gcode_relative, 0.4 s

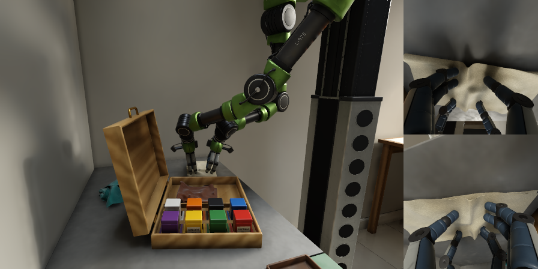R 414 -124 18, 31 6 -95, -3 100 6, 45, tips 0 -30 144, 12 33 146, -12 30 146. L 492 -127 17, -14 3 -99, 1 -100 -3, 44, tips 0 32 145, 12 -30 146, -12 -30 146. Base. Camera 529 827 399, -8 -97 -22, -100 9 0

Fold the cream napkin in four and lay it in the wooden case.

T1 G91 G1 X0.2 Y-0.1 Z-0.7 A0.0 B0.0 C0.0 S21.6
T1 M100 (thumb) 0.0 4.6 0.1
T1 M100 (index) 0.0 -6.0 -0.2
T1 M100 (middle) 0.0 -5.7 -0.2
T2 G91 G1 X0.1 Y0.0 Z-1.2 A0.0 B0.0 C0.0 S18.2
T2 M100 (thumb) 0.0 -5.2 0.0
T2 M100 (index) 0.0 5.6 -0.1
T2 M100 (middle) 0.0 5.4 -1.0
